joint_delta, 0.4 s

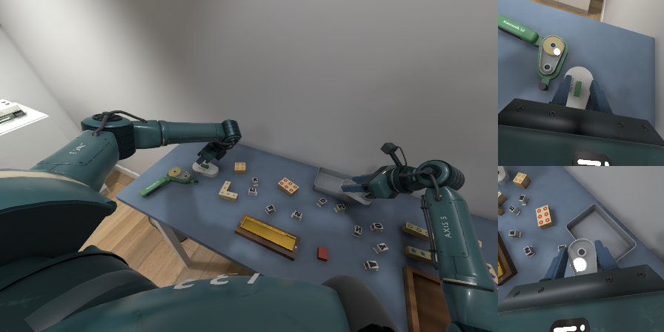R joints 37 11 -17 79 -130 81 -44, 592 -86 950, 31 60 -74, 89 -45 0, 51. L joints 72 47 -93 78 -132 96 127, 515 440 916, -1 65 -76, 100 1 0, 36. Torso joints 466. Base. Camera 104 36 1398, 65 32 -69, 44 -90 0

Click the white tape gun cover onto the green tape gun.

R500500500500500500500490 L497488501488498498501500 B500500500
